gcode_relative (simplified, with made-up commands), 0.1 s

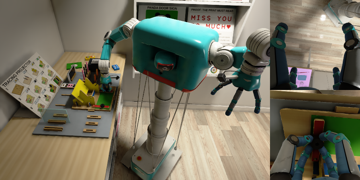R 177 -391 56, -1 0 -100, 100 -10 -1, 21, tips 0 -14 122, 21 0 122, 0 20 122, -14 0 122. L 264 390 464, 0 0 -100, 0 -100 0, 126, tips 0 73 123, 73 0 123, 0 -73 123, -73 0 123. Base. Camera 829 377 862, -61 -47 -63, -62 78 2

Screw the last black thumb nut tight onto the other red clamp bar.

T1 G91 G1 X0.5 Y-0.9 Z0.0 A0.0 B0.0 C-11.9 S6.0
